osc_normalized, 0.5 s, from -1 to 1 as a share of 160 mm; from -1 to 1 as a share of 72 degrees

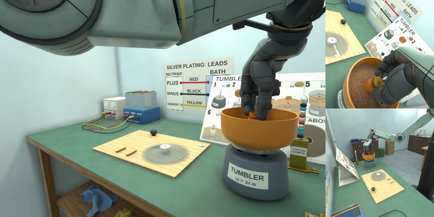R 750 -148 186, 0 -1 -100, 71 70 0, 33, tips 19 30 148, 31 82 150, 8 83 150, -14 49 80. Camera 334 -336 272, 59 79 -18, 79 -61 -4

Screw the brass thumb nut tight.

[0.000, 0.000, 0.002, -0.003, 0.002, 0.066, 0.43, 0.000, 0.000, 0.000, 0.000, 0.000, 0.000, 0.000, -0.006, 0.000, 0.000, 0.000, 0.000]
